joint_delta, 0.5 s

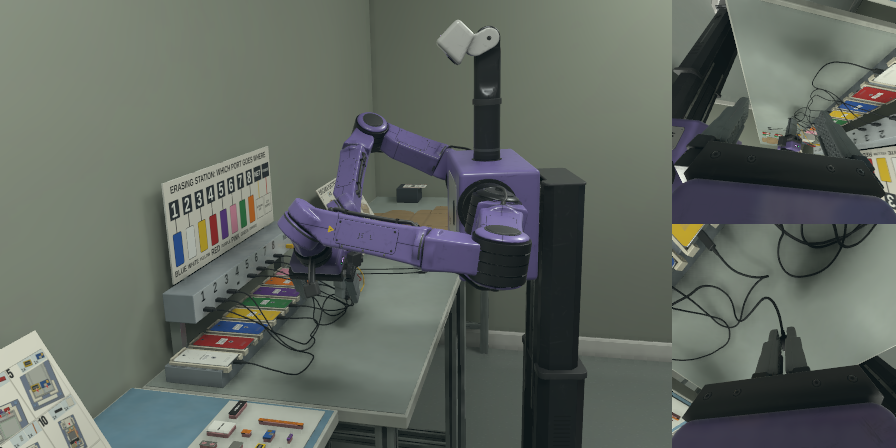R joints 117 14 59 111 -54 -75 -33, 402 -10 119, 7 -6 -100, -63 -78 0, 11. L joints 102 89 85 110 -17 -111 -43, 398 330 240, -12 -56 -82, 98 -21 0, 94. Torso joints 830. Base. Camera 261 1574 691, 9 -97 -24, -100 -8 -5

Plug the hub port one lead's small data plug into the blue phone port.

R526432440400610562835489 L499500499500499501498500 B500500500
